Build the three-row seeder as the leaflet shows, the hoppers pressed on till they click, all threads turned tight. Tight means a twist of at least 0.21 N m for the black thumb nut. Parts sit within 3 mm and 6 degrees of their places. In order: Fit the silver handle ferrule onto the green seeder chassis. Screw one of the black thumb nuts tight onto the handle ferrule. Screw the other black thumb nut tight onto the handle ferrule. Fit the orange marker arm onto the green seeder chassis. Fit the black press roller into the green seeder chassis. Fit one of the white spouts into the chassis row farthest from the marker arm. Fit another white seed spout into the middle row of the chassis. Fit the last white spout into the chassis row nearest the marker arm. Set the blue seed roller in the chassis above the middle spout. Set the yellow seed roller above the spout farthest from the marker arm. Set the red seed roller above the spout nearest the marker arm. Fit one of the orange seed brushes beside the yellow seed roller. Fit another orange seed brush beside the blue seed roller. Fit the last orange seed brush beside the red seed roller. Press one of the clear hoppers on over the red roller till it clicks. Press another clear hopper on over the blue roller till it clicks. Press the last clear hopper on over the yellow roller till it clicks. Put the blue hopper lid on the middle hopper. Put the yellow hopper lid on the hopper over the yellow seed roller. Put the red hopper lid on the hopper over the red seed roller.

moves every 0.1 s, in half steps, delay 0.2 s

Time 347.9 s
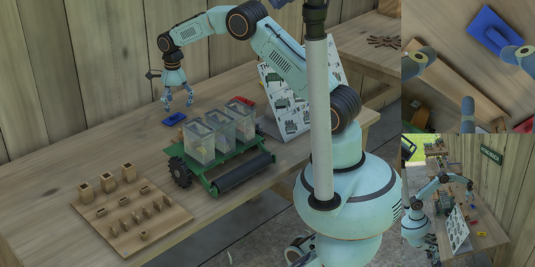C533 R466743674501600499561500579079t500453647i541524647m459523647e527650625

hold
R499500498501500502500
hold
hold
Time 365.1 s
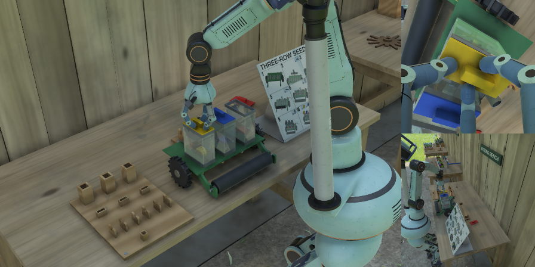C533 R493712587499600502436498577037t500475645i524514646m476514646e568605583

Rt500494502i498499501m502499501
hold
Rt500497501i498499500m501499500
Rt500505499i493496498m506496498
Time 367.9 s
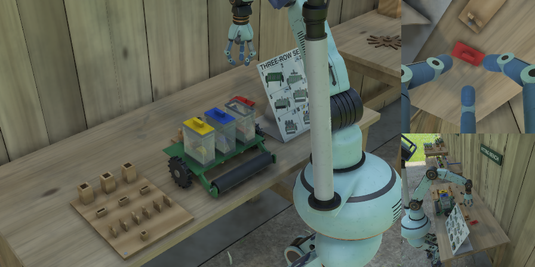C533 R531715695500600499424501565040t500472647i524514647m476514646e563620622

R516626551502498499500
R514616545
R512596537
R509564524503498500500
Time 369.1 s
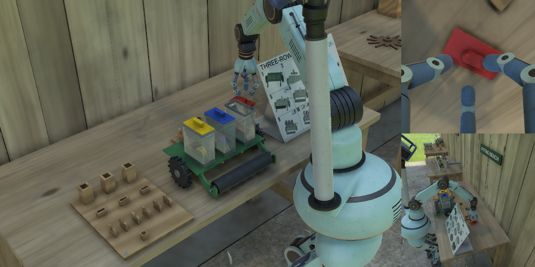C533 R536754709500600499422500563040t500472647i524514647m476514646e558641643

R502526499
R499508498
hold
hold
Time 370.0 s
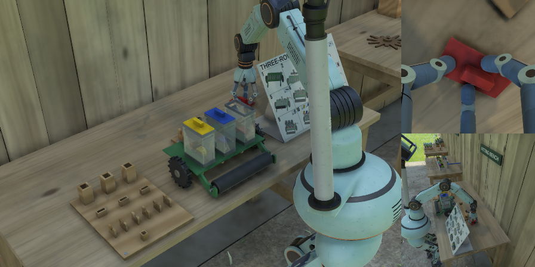C533 R536761709500600500422500562025t500480647i518510647m482511647e557644645

Rt500505497i493496496m507496496
Rt500508495i488493492m512493492
Rt500510495i487493492m513493492
Rt500509496
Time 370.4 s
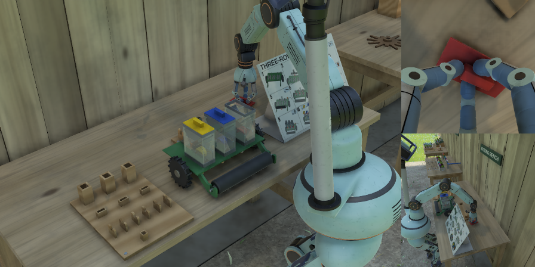C533 R536761709500600500422500562013t500486646i513507646m487507646e557644645

Rm512494494
hold
hold
R500474500
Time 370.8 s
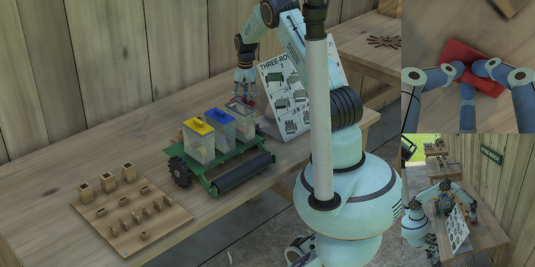C533 R536761709500600500422500562012t500487646i512506646m487507646e557644645

R500442497
R499406483
R497384468500502500500
R495372463500504500500
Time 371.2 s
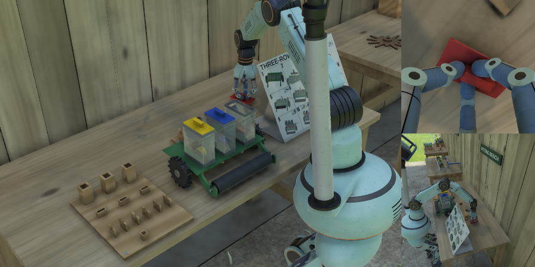C533 R536752708500600500422500562012t500487646i512507646m487507646e559637640

R496372460
R496372454499502498500
R494374448499504498500
R493376444
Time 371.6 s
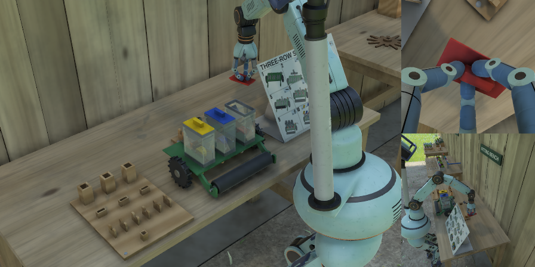C533 R535724700500600501423500564012t500487646i512507646m487507646e563622625

R494384443500504500500
R494396433
R491412417497506500500
R489450395497508500500
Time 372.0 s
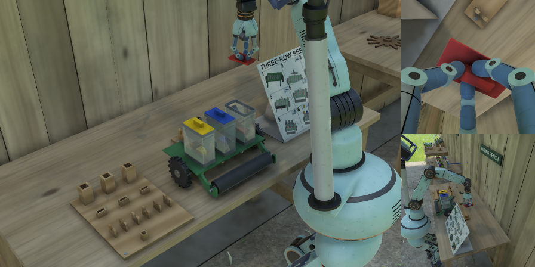C533 R534698688500600502425499566012t500487646i512507646m487507646e568611608

R487486376499508498500
R488512368500508500500i488495494
R488530368498508501500
R487538371497508500500
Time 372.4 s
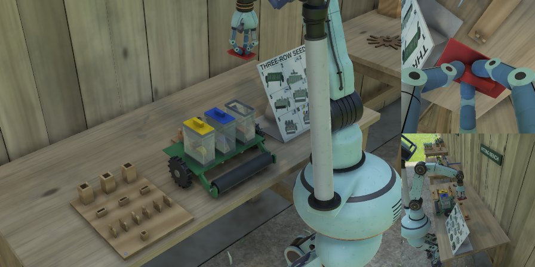C533 R531690663501600502429499570012t500487646i512507646m487507646e576604589

R488540368497508500500
R487540371498508501500
R488542375498508501500
R491544401498506501500
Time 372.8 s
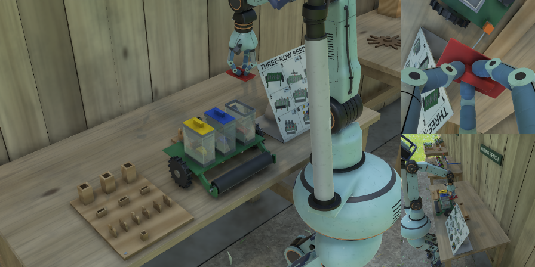C533 R529698635501600502433499574012t500487645i512507646m487507646e586602576

R494546430497504500500m513494493
R495530465
hold
hold
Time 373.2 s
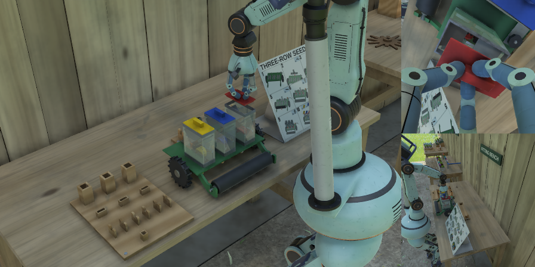C533 R527707616501600502436499577012t500487645i512507646m487507646e590602575

hold
R502504496500500503500
R502508493
R502508496
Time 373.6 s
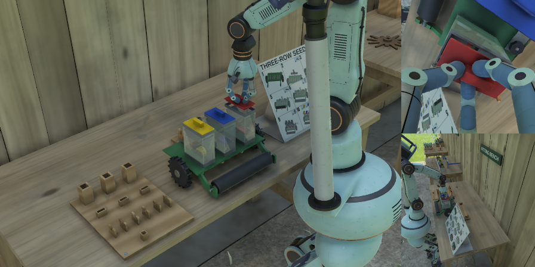C533 R527708616501600501436499577012t500487645i512507646m487507646e590602575

R502508499
R500514500
R500518500
R500512500
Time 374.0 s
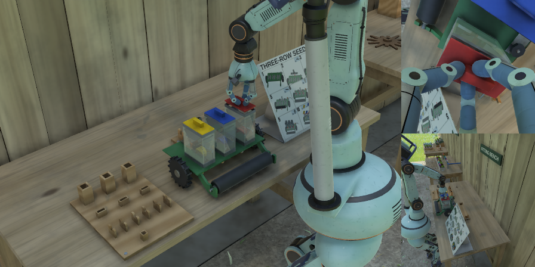C533 R527710615500600501436499577012t500487645i512507646m487507646e590602576

R500504500
hold
hold
Rt500504498i494497497m507497497
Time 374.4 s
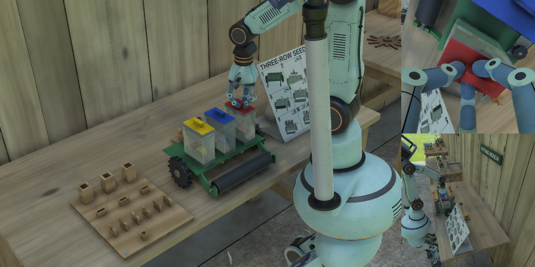C533 R527712615500600501436499577013t500487646i513507646m487508646e589602576

Rt500501500i499500500m501500500
Rt500498500i502501500m498501500
Rt500496500i503502500m497502500
Rt500488500i509505500m491505500
Rt500476501i521512500m479512500
Rt500464500i528516500m472516500
Rt500454497i530518500m470518500
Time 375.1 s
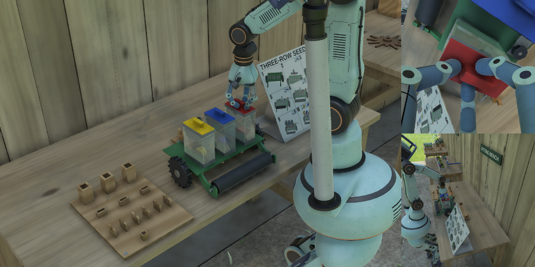C533 R527712615500600501436499577045t500470646i526515646m473515647e589602576

Rt500466497i521512500m480512500
Rt500489500
Rt500504502
Rt500507502
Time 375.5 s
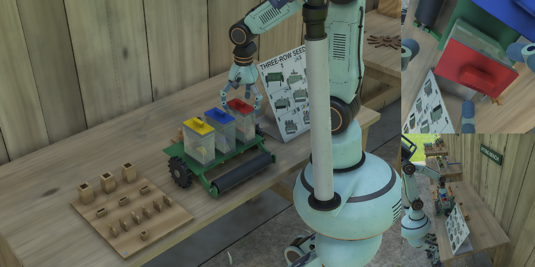C533 R527712615500600501436499577107t500432644i550529647m449529647e589602576

R500490500t500504501
R500468500
R500446500
R500432500
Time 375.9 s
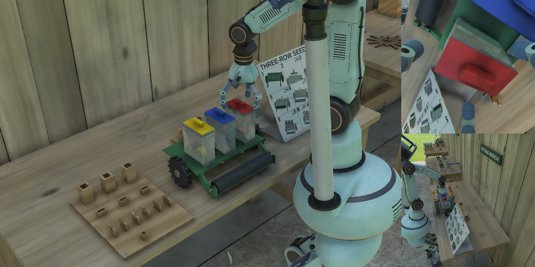C533 R527709615500600501436499577104t500439647i552530647m448530647e591602575

R500420500
R500408500
R500410500
R500424500
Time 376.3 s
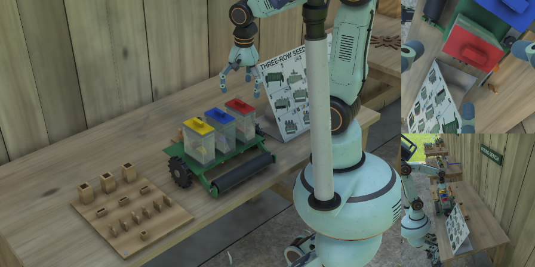C533 R527691615500600502436499577104t500440647i552530647m448530647e598602571

R498448501
R498476501
hold
hold
